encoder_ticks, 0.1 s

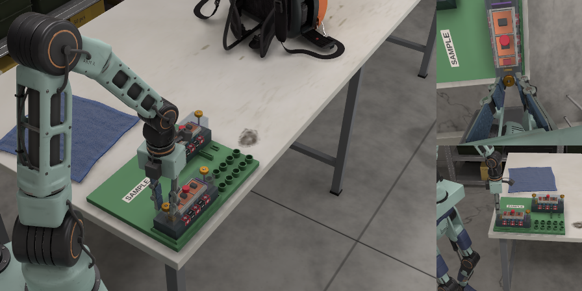R joints -51 15 -29 133 12 34 160, 337 138 987, 0 0 -100, 54 -84 0, 28. Torso joints 422. Base. Camera -101 -791 2066, 40 64 -66, 84 -54 0
1472,2215,1723,3567,2186,2437,3869,28,422,0,0,2048

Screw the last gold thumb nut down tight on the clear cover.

1474,2215,1726,3566,2185,2437,3858,37,422,0,0,2048
